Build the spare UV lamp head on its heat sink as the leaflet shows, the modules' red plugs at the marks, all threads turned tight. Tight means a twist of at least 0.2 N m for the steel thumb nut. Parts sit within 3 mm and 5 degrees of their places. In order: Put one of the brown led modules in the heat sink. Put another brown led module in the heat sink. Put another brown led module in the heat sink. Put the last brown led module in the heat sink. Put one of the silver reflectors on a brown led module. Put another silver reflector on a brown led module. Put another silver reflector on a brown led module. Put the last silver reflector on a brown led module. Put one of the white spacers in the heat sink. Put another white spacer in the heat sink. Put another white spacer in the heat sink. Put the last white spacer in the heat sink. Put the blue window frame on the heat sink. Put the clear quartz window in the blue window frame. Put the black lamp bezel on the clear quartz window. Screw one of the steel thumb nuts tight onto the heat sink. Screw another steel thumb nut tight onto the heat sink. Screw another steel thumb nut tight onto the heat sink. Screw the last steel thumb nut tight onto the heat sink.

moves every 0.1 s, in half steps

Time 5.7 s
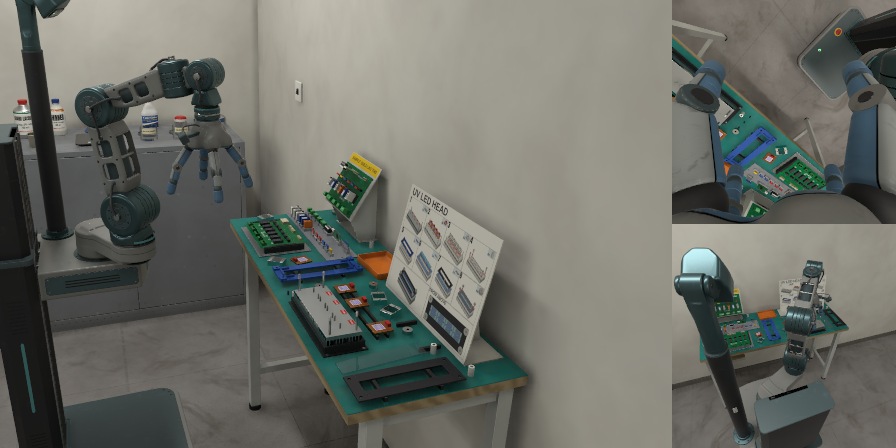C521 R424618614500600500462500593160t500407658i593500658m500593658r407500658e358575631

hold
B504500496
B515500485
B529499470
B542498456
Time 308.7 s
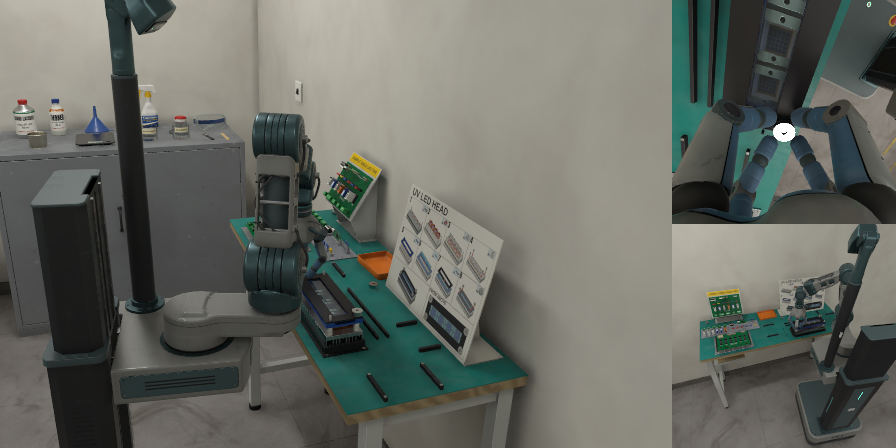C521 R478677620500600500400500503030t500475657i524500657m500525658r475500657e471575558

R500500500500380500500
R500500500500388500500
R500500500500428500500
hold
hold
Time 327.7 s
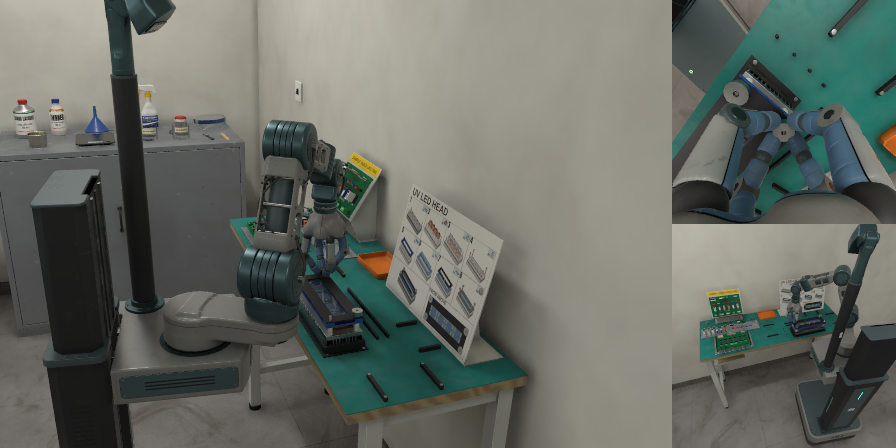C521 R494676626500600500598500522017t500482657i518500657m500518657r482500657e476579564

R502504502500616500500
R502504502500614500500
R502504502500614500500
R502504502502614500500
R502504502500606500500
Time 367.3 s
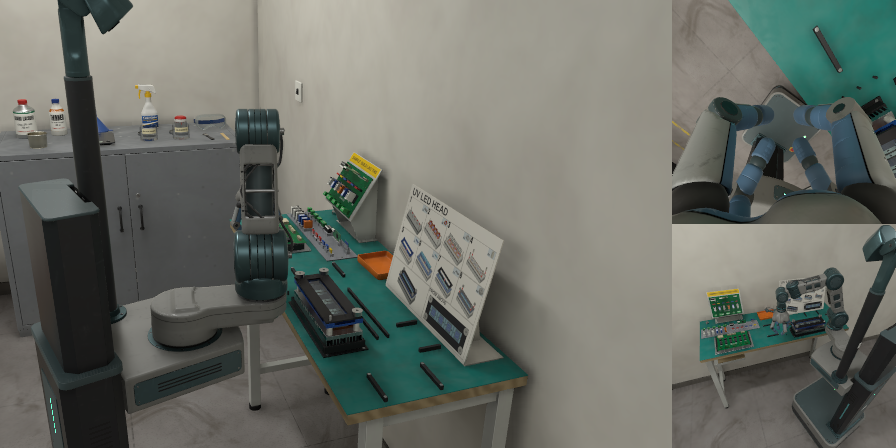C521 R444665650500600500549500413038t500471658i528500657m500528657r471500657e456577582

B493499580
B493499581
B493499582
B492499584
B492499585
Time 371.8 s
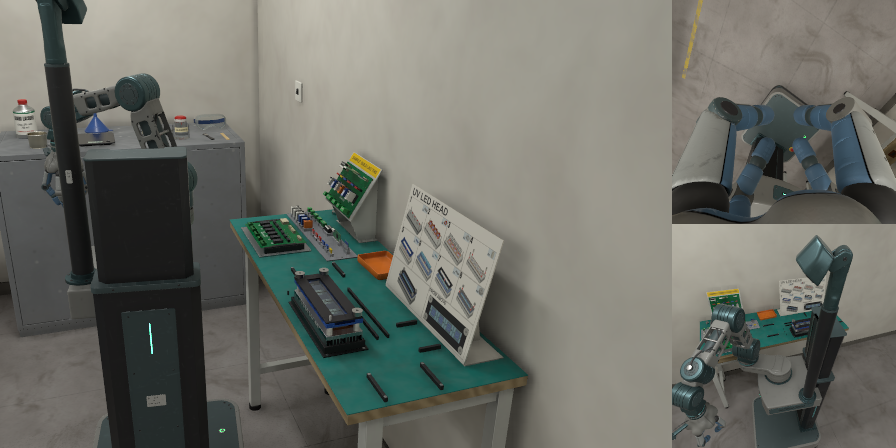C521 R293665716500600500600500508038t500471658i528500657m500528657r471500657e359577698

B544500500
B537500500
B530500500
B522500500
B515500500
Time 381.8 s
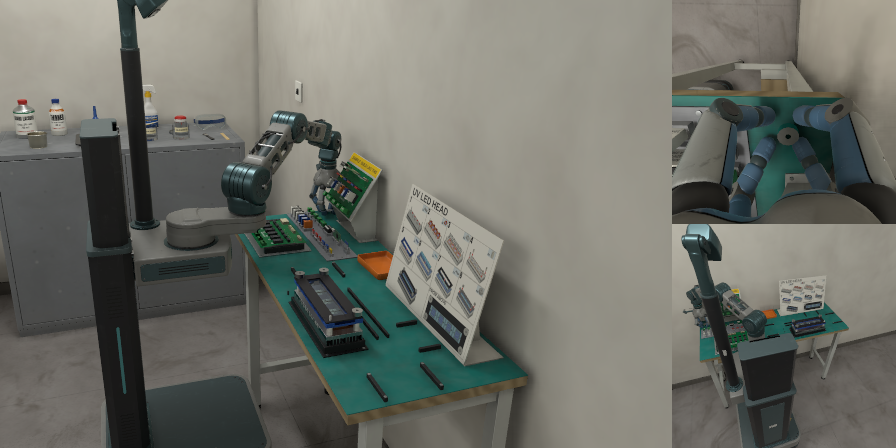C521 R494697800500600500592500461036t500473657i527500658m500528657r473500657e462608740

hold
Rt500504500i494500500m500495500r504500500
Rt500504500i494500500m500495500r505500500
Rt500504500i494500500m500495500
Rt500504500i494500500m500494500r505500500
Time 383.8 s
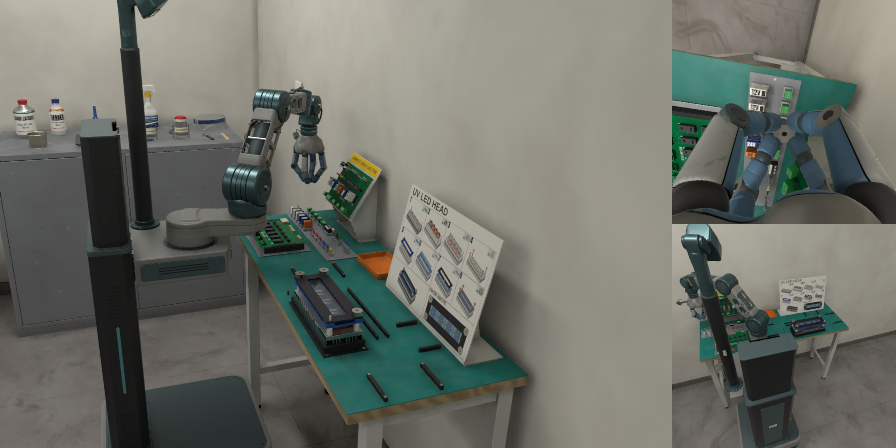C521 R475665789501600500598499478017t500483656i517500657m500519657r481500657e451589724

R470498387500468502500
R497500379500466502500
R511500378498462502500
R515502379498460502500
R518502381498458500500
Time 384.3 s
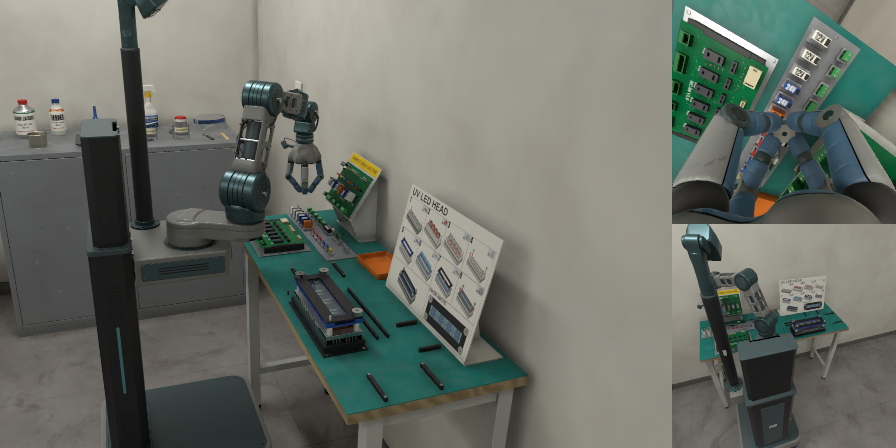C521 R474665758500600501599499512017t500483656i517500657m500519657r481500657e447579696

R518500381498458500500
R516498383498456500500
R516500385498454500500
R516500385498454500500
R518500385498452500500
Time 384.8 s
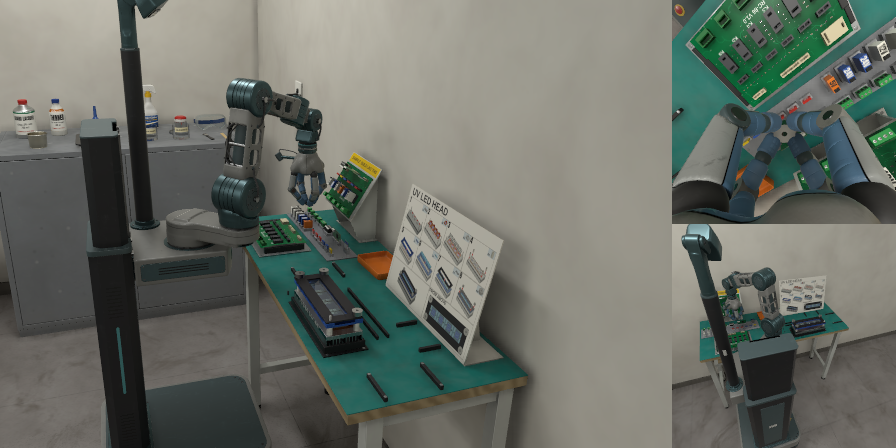C521 R478665727501600501586499551017t500483656i517500657m500519657r481500657e441575672

R516498385498452500500
R516498385496452500500
R516500387496450500500
R516500387498450500500
R516500387498450500500t500516491i470501480r530501480
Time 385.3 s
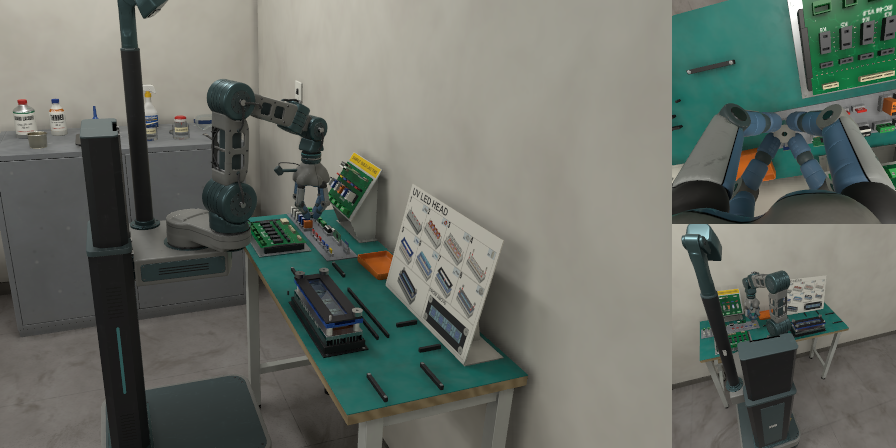C521 R482665697500600501555499584017t500483656i517500657m500519657r481500657e432573655

R516500387498450500500
R516500387498450500500
R516498385498450500500i470501480r529501481
R516498385498452500500
R516500387498452500500
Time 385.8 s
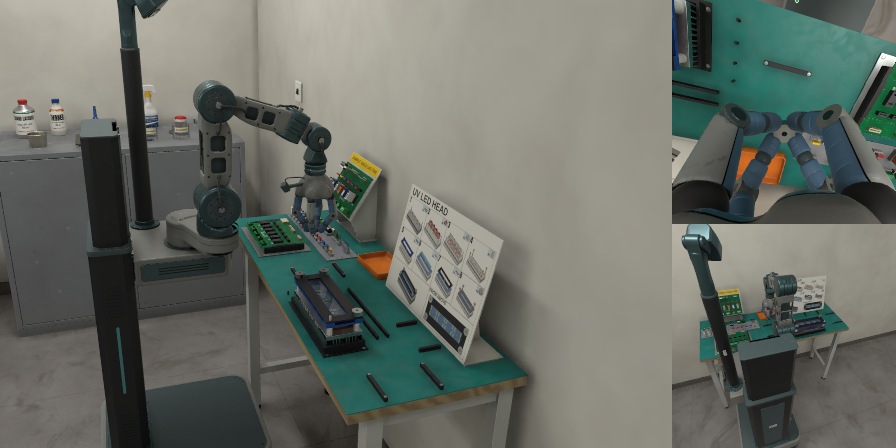C521 R486665667500600500513500599017t500483656i517500657m500519657r481500657e423573645

R516500387498452498500
R516500385498454498500i470501481r530501481e493502473
R518498385498456498500i470501481r530501481
R516500383498458500500i470501481r530501481
R518500383498458500500i469501480r530501480
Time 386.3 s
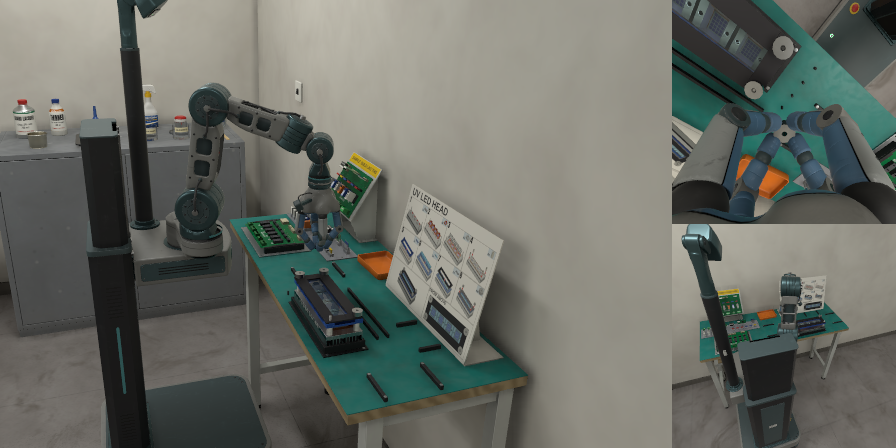C521 R490665636499600500473500596017t500483656i517500657m500519657r481500657e422574639

R518500381500460498500i469501480r530501480
R517500379500464498500i469501481r530501481
R518500381498466498500i470501481r530501481
R520500381498470498500i469501480r530501480
R519498379498472498500i469501480r530501481
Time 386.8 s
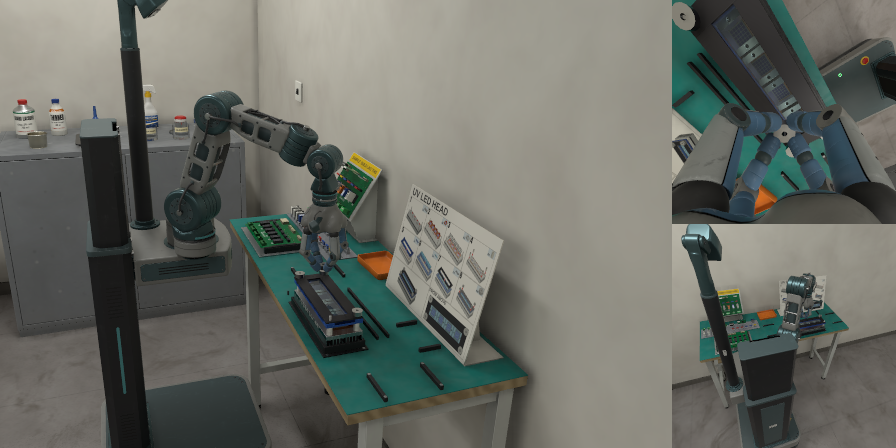C521 R494665604500600501444499583017t500483656i518500657m500519657r481500657e429577630

R519498377498476500500i469501480r530501481
R519500377498480500500i469501480r530501481
R519502377498484498500t500516492i469501480r530501481
R518504383498490498500i469502480r530502481e537544439
R515510409498494498500i469502480r530502481
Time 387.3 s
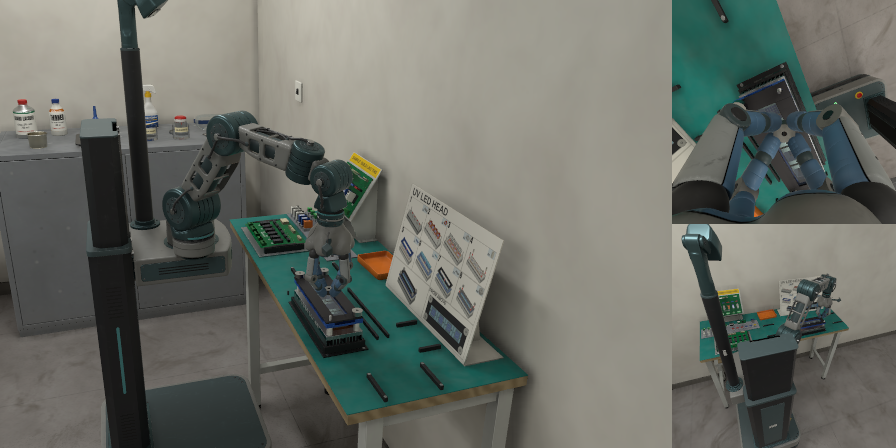C521 R497665572500600501433499574017t500483656i518500657m500519657r481500657e439586615

R511516440i469502480r530502480
R509510473t500516491i469502480r530502481
Ri469502480r530502481
Ri469502480r530502481
Ri469502480r530502481
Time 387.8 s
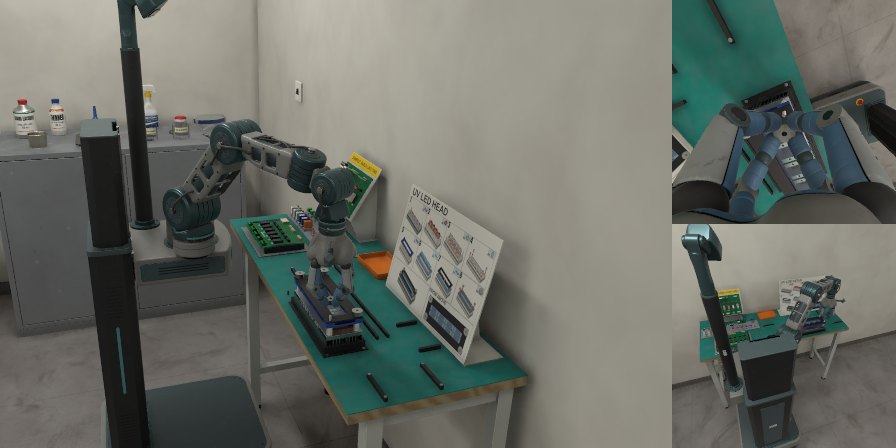C521 R499667567500600500432500573017t500483656i518500657m500519657r481500657e442590610

Ri469502480r530502481
R500500500i469502480r530502481
R500502500i469502480r530502481
R500516500i469502480r530502481
R502530500i469502480r530502481
R502536498i469502480r530502481
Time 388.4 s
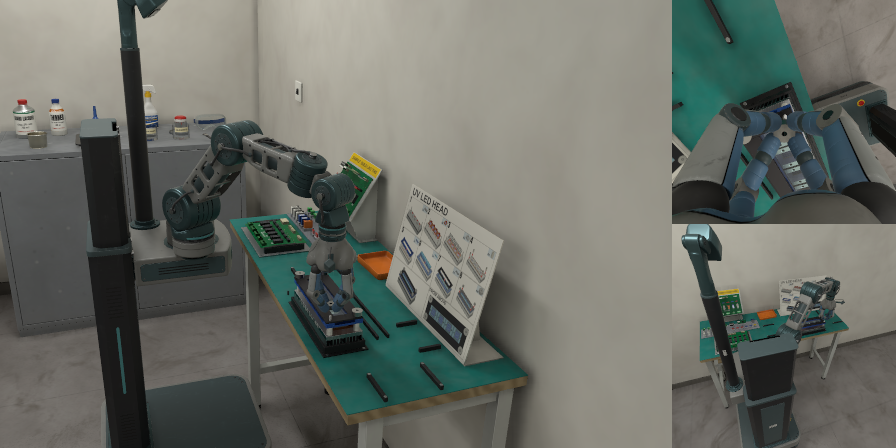C521 R499671567500600500432500573017t500483656i518500657m500519657r481500657e442590610

R500532498i469502480r530502481
R498526500i469502480r530502481
R500520500i469502480r530502481
Ri469502480r530502481
R500504500t500516492i469502480m501469481r530502481
Ri469502480m501469481r530502481
Ri469502480m501469481r530502481
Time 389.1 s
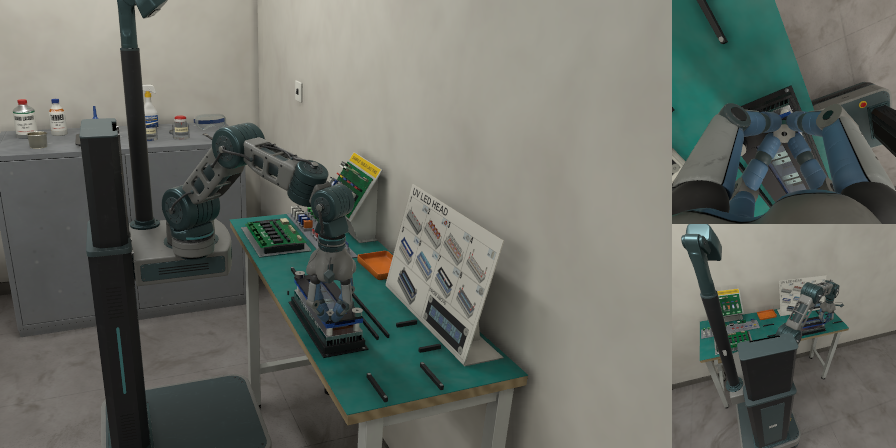C521 R499676566500600500432500573017t500483656i518500657m500519657r481500657e443592609

Ri469502480m501470481r530502481
R500504500500512500500i469502480m501470481r530502481
R500504500500536500500i469502480m501470481r530502481
R500504500500564500500i469502480m501470481r530502481
R500504500502590500500i469502480m501470481r530502481
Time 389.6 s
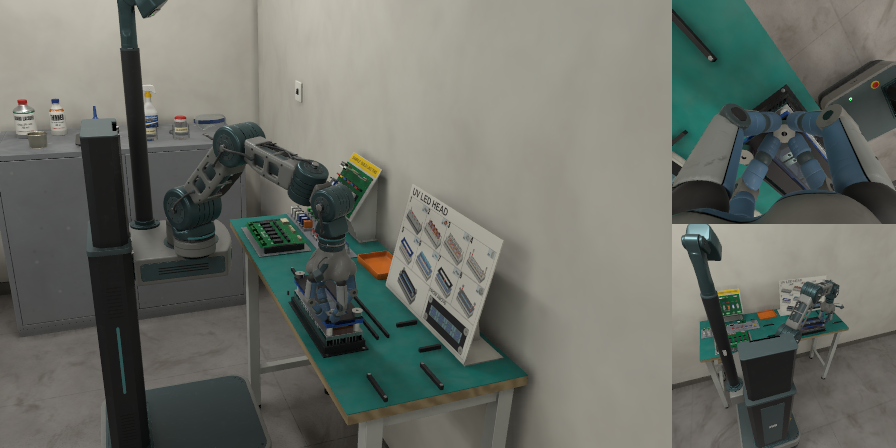C521 R499676566500600500459501591017t500483656i518500657m500519657r481500657e444591609

R500504502502608500500i469502480m501470481r530502481
R500504502500614500500i469502480m501470481r530502481
R500504502500614500500i469502480m501470481r530502481e506498503
R502504502500614500500i469502480m501470481r530502480
R502504500502614500500i469502480m501470481r530502480
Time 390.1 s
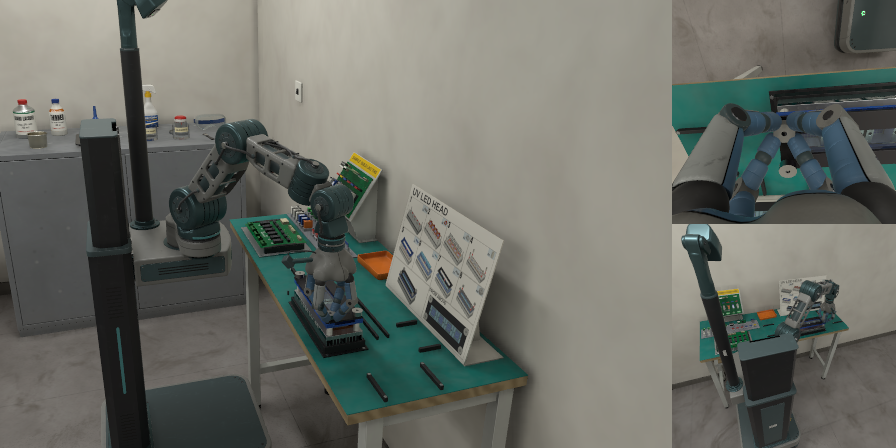C521 R498676567500600500557500582017t500483656i518500657m500519657r481500657e445590611

R502504500502614500500i469502480m501470481r530502480
R502504500500614500500i469502480m501470481r530502481
R502504500500614500500i469502480m501470481r530502481
R502504500500614500500i469502480m501470481r530502481
R502504500500614500500i469502480m501470481r530502481e506500501
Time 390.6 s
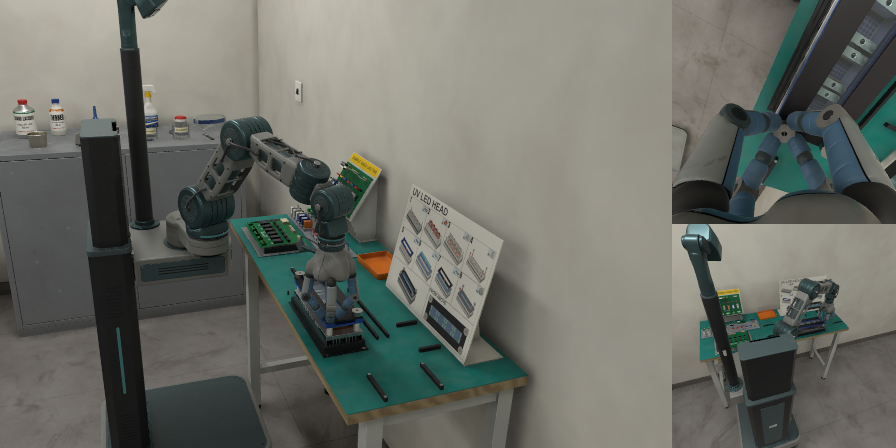C521 R498676567500600500600500494017t500483656i518500657m500519657r481500657e447588612

R502504498500614500500i469502480m501470481r530502481
R502504498500612500500i469502480m501470481r530502480
R502504498500614500500i469502480m501470481r530502481
R502504498500614498500i469502480m501470481r530502480
R500504498500614498500i469502480m501470481r530502480
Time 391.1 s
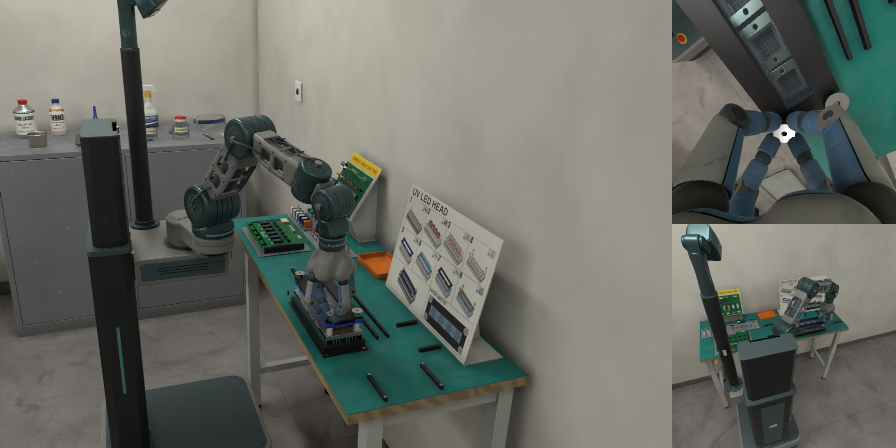C521 R499676567500600500547500412017t500483656i518500657m500519657r482500657e449588614

R500504498500614500500i469502480m501470481r530502480
R500504498502614500500i469502479m501470481r530502480
R500504498500614500500i469502479m501470481r530502480
R500504498500614500500i469502479m501470481r530502480
R498504498500616500500i469502480m501470481r530502480e504502503
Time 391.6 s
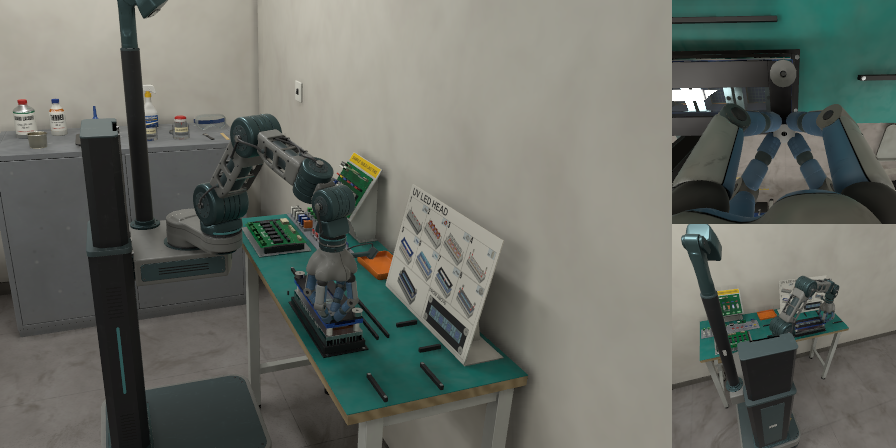C521 R499676567500600500448500414017t500483656i517500657m500519657r481500657e452587617

R498504498500616500500i469502480m501470481r530502480
R498504498500614500500i469502480m501470481r530502480
R498504498500590500500i469502480m501470481r530502480
R498504498500546500500i469502480m501470481r530502480
Ri469502480m501470481r530502480
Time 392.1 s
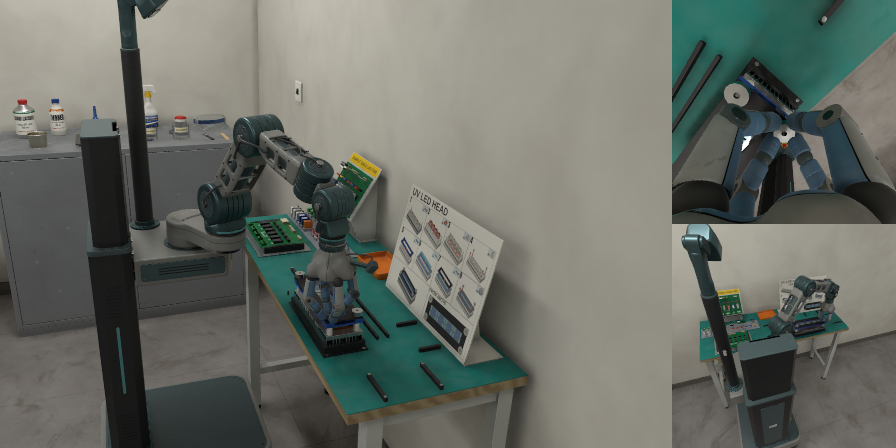C521 R499676567500600500405500469017t500483656i517500657m500519657r481500657e454588618

Ri469502480m501470481r530502480
Ri469502480m501470481r530502480
R498504500t500512494i476501486m501477487r523501486
R498504500500496500500t500504498i492501496m500492496r508501496
R498504500500482500500t500499500i501500500m500501500r499500500
R498504500500444502500t500497500i503500500m500503500r497500500
R498504498500406502500t500496500i504500500m500504500r496500500
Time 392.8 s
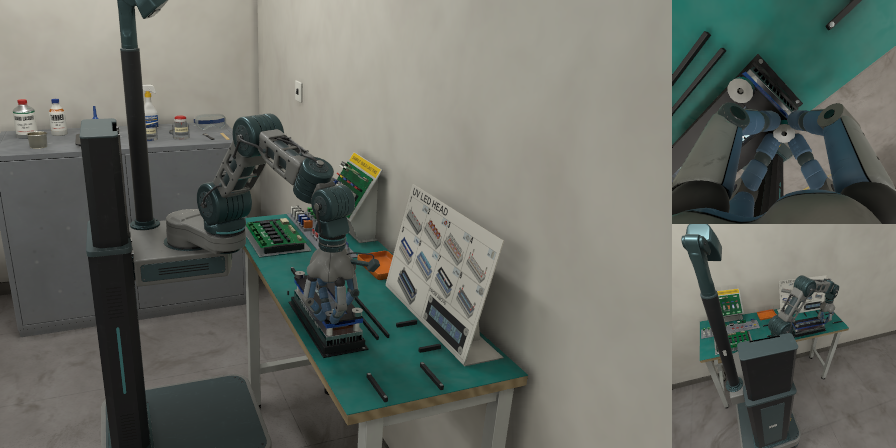C521 R499677567500600499412500453022t500480657i520500658m500521657r479500657e453588618

R500502500500388500500
R500500500500384500500
R500498500500384500500
R500500500500384500500t500499500i502500500e486500486
R500500500500384500500
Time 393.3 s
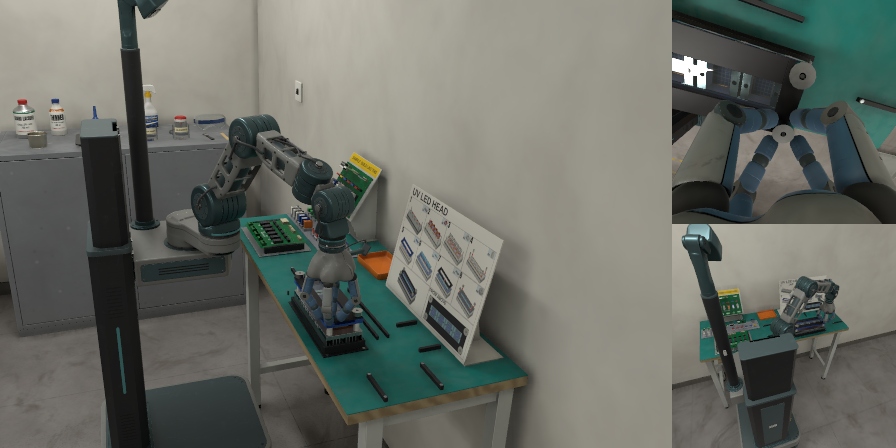C521 R499677567500600500497500400027t500477657i523500658m500524657r476500657e451588615

R498500500500384502500t500498501r499500500
R500500502500384502500
R500500500500384500500m500501500
R500500500500384500500
R500500500500384500500
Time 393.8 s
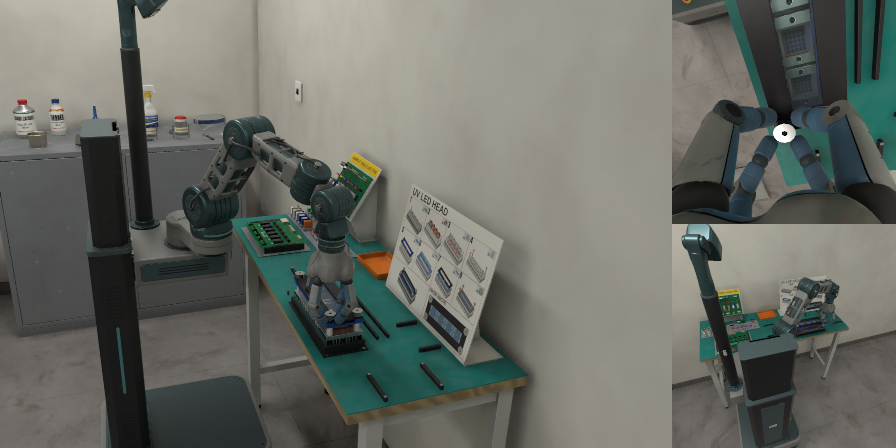C521 R499677566500600500586500449030t500476657i524500658m500525657r475500657e449588613

R500500500500384500500
R500498500500384500500e488506487
R500500500500384500500
R500500500500384500500
R500500500498384500500
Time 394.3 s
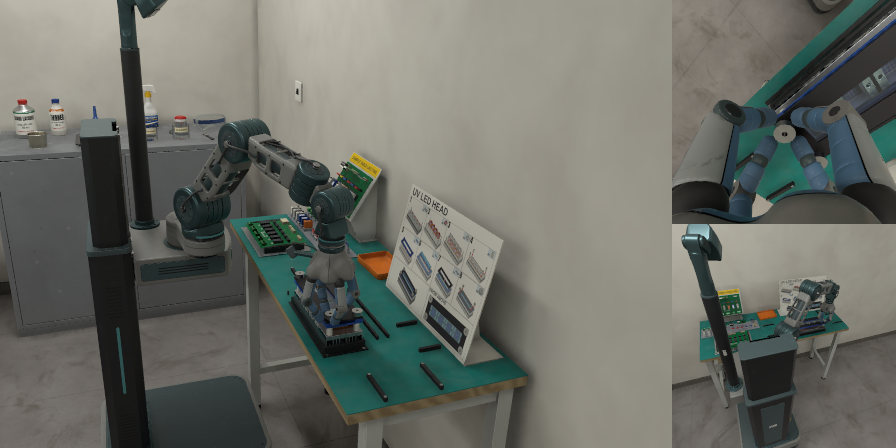C521 R499677566500600500587500550030t500476657i524500658m500525657r475500657e446589611

R500500500498384500500
R498500500500384500500
R500500502500384500500
R500500500498384500500
R500500502498384500500e491510493
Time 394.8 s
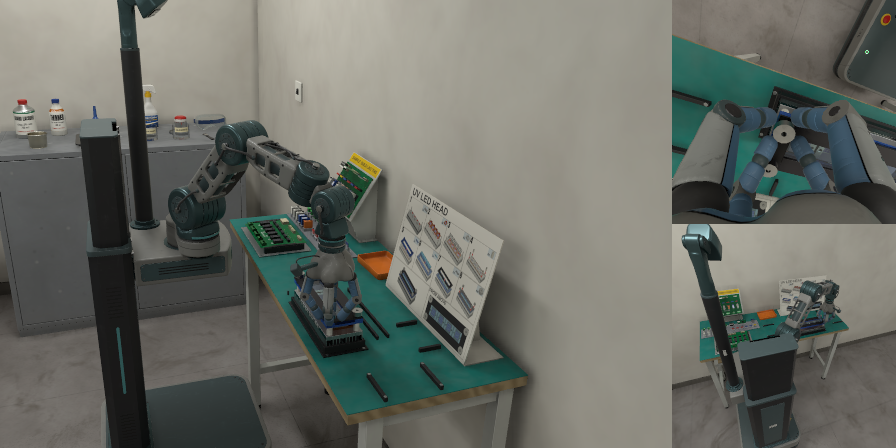C521 R499677567500600500498500600030t500476657i524500658m500525657r475500657e445590610

R500500500500386500500
R500500498500392500500
R500500500500430500500
R500500502
hold
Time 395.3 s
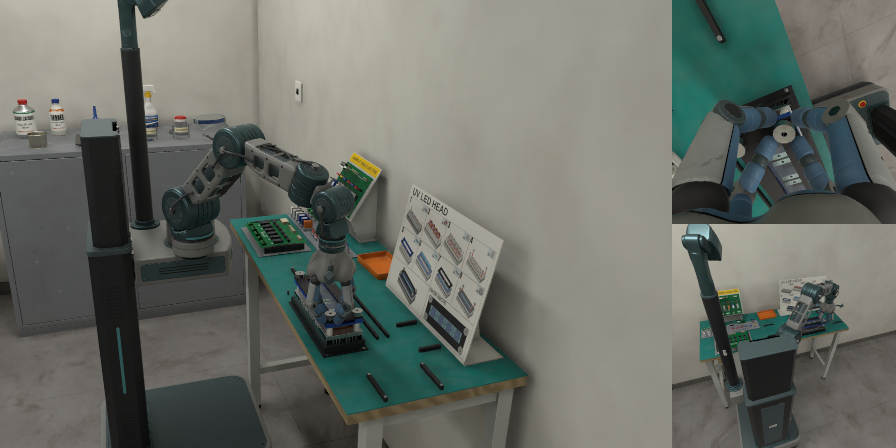C521 R499677567500600500432500573030t500476657i524500658m500525657r475500657e443592609

hold
hold
R500500500500502500500t500505500i495500500m500495500r504500500
R500500500500506500500
R500500500500518500500t500505500i495500500m500495500r504500500
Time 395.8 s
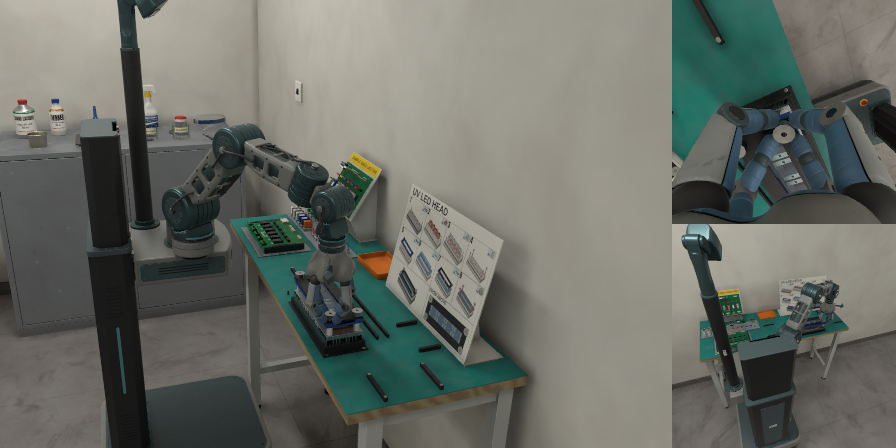C521 R499677567500600500435500576023t500479658i521500658m500522658r478500657e443592609

R500500500500536500500t500501500m500495500r504500500
R500500500500568500500t500504498i494500497m500494497r505500498
R500500500500596500500t500512494i483500491m500483491r516500492
R500500500500610500500t500519490i473500484m500474484r526500485
R500498500500614500500t500520489i471500482m500471482r528500482
